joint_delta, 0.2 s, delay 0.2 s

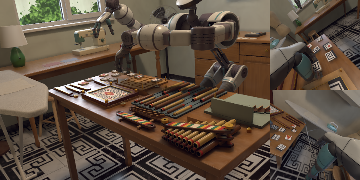R joints 34 84 42 114 86 -92 20, 583 -552 1062, 0 0 -100, 100 0 0, 119, tips 21 -14 152, 30 130 154, 6 130 155. L joints 132 29 -90 103 99 -55 -10, 697 -116 861, 1 0 -100, -14 99 0, 45, tips 22 -25 153, 30 -91 154, 6 -91 155. Torso joints 237. Base. Camera 1543 1336 1265, -50 -81 -31, -83 56 -10

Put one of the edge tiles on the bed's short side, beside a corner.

R499499500499499500499500 L490588509541531483441485t501489498i500507499m500505499
